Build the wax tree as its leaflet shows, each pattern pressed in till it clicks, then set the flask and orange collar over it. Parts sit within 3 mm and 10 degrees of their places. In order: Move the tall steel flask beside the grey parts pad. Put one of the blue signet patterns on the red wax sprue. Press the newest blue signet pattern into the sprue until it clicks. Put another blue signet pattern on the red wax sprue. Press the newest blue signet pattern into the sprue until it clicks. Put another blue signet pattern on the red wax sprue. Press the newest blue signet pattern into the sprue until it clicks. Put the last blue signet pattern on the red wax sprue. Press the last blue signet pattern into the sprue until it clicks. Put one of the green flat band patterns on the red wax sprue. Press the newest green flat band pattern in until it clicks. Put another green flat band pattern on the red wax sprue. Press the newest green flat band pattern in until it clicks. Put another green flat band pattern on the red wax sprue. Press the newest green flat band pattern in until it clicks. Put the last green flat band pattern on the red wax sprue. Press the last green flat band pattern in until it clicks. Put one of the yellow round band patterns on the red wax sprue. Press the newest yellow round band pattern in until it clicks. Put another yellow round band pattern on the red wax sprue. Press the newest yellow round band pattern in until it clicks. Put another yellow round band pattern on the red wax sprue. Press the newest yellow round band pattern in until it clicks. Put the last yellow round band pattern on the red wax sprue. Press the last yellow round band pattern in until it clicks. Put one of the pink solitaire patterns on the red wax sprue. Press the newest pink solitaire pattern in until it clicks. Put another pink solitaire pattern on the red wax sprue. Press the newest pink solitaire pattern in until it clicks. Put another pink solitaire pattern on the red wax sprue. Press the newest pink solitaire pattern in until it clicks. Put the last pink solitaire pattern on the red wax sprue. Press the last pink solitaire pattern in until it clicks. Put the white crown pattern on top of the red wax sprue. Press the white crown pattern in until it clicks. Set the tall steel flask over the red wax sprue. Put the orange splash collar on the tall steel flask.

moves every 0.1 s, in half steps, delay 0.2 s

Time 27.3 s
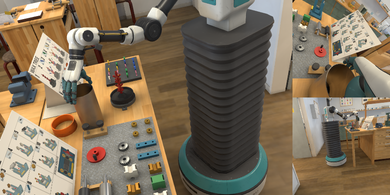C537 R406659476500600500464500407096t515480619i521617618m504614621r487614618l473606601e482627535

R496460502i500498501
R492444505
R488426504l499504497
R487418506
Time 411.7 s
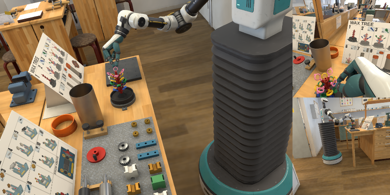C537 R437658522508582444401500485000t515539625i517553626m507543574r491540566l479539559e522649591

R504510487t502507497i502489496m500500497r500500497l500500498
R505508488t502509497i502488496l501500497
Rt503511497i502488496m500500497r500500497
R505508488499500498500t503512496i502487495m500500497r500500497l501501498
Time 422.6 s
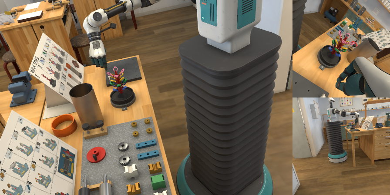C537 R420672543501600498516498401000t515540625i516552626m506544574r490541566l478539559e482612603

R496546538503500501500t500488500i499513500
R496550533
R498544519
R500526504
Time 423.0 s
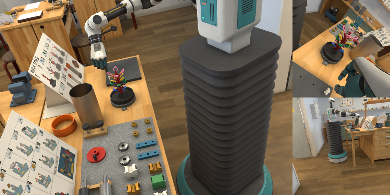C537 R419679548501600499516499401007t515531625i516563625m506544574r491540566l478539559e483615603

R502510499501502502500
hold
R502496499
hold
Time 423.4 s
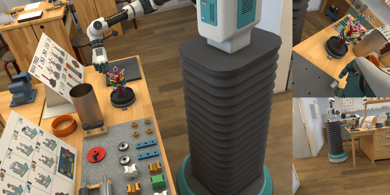C537 R419686550500600499515499401012t515527624i516566626m506544574r491540566l478539559e485621601

R502500499
R502512499
R502522499
R502524499
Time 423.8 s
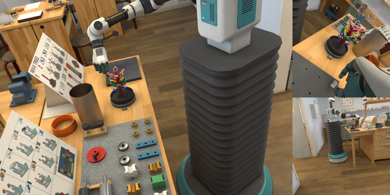C537 R419687551500600499515499401012t515527624i516566626m506544574r491540566l478539559e485622601

R502522499t500501500i499499500
R502516499
R501508497i500499500
hold
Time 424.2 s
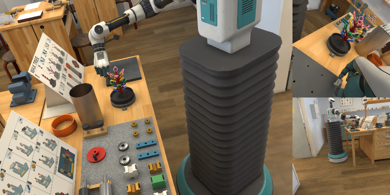C537 R419692551500600499515499401012t515528624i515566626m506544574r491540566l478539559e486626599

hold
hold
Rt500505500i500494500
hold
Rt500505500i500494500
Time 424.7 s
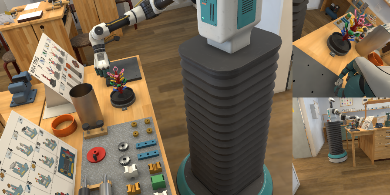C537 R418693551500600499515499401011t515528624i515565626m506544574r491540566l478539559e486627598

Rt500504499i500496499m500500499
R502498499t501505498i501495498m500500497r500501498l501500498
Rr500500497
Rm500500497l501500497
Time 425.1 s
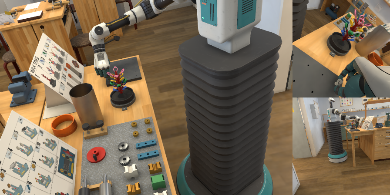C537 R418692551500600499515499401008t515530625i515562626m506544574r491540566l478539559e486627598

Rt500505499m500500497r499500498
hold
Rm500500498r500501498l500501499
hold
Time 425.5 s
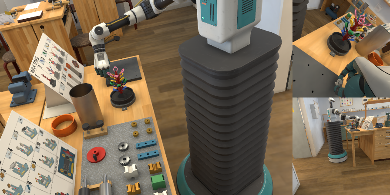C537 R418693551500600499515499401008t515530624i516561625m506544570r490540562l479539556e486627598

hold
R502496499
R502494499
R502490499
R501488497
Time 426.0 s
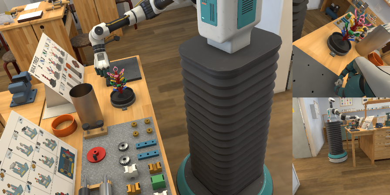C537 R419693551500600499515499401008t515530625i516561625m506544569r490541561l479540555e486627598

R501484497
R502480499
R502484499
hold
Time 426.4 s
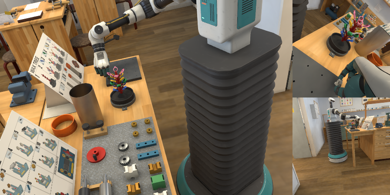C537 R418691551500600499515499401008t515530625i516561625m506544569r490541561l479540555e485626599

hold
hold
hold
R503482496
R501468493
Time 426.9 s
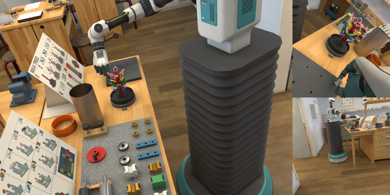C537 R418689551500600499515499401008t515530625i516561625m506544569r490541561l479540555e485624600

R496452479
R493440463
R493422445501498497500
R497412432502496495500
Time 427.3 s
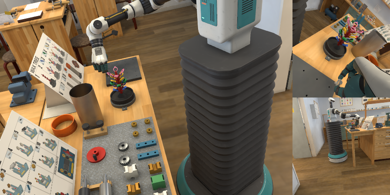C537 R418682548500600499515499401007t515530625i516561625m506544569r490541561l479540555e484621601

R504408422503494492500
R513412420504492491500
R532420417511492495500
R550430417517496498500
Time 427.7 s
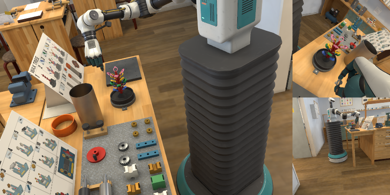C537 R418665534504600501518500402007t515530625i516561625m506544569r490541561l479540555e479624595

R566440422519504506500
R574450429516512514500t501505499i500497499l500500499
R572466442511512513500
R560480454504510509500
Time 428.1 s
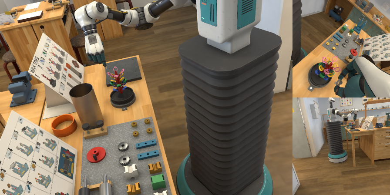C537 R428652518502599512518512402007t515530625i516561625m506544569r490541561l479540555e474633582

R538494472
R521502485
R508504494
hold
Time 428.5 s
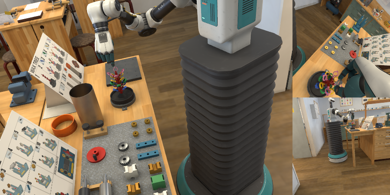C537 R438649511497599516511516402007t515530625i515562625m506544569r490541561l479540555e476640577

R503498496
hold
hold
hold
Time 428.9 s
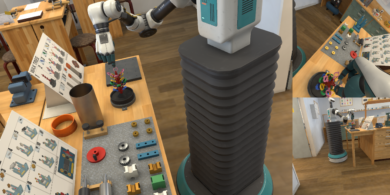C537 R439649510497599515511516402007t515530625i515562625m506544569r490541561l479540555e477641577

hold
R501498497
hold
hold
R501498497
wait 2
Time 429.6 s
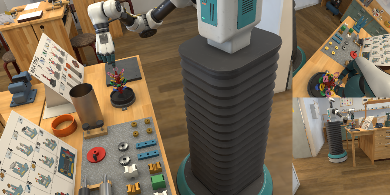C537 R439649510497599515512516402007t515530625i515562625m506544569r490541561l479540555e477641576

R500502496504498500500
R497506495507496501500
R497508495
R501508497
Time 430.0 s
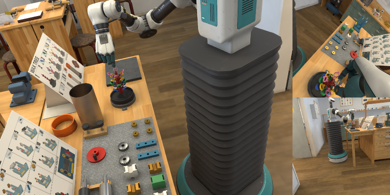C537 R438650510497599516512517402007t515530625i515562625m506544569r490541561l479540555e477642575

R502508499
R504508498
R504506498
R503504496
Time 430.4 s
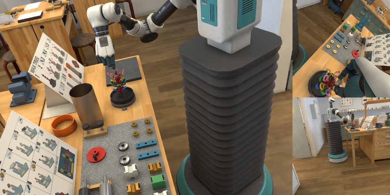C537 R438652510497598518513519403007t515530625i515562625m506544569r490541561l479540555e478645571

R501500497
hold
hold
R502502499t501509497i501493498m500500499
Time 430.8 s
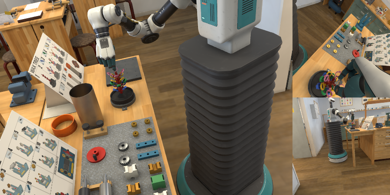C537 R438653510497598518513519403007t515530625i515562625m506544569r490541561l479540555e479646571

R502504499t501509498r500501499
Rt500502499i500498499r500500499
Rt500498500i500501500m500500501r500499500
Rt500496500i500504500r500500501
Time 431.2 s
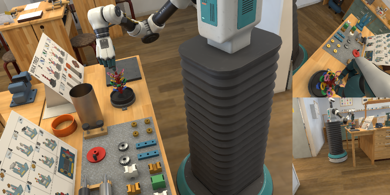C537 R438654510497598518513519403006t515531624i515561625m506544568r490541560l479540555e479646571

Rt500495500i500505500
hold
Rt500499500m500500502r500500502l500500502
Rr500499503
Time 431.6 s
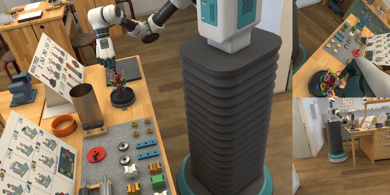C537 R438654510497598518513519403012t515527624i516565625m506544569r491541561l479540555e479646571

R501496497498500501500m500500502
R500484500487498497500m500500502r499500502l500500502
R500470504476498496500t500505500i500496500m500499503r499500503l500499503
R500468509473500496500
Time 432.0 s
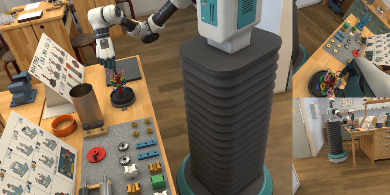C537 R438654510497598518513518403014t515526624i515567625m506544571r491540563l478540556e479646571

R503474505478500496500i500496500
R502484499t500504500i500496500m500500501
Rt500504500i500496500
R499500494t500504500i500495500l501500500
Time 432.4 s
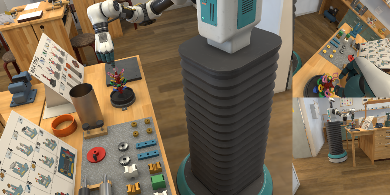C537 R438649511499600502514502401008t515531624i516564625m506543574r490540566l478539559e478629590

Rt500504500i501495500
R501500497t500504500i501495500
R502500499t500504500i501495500
R502504499t499504500i500495500
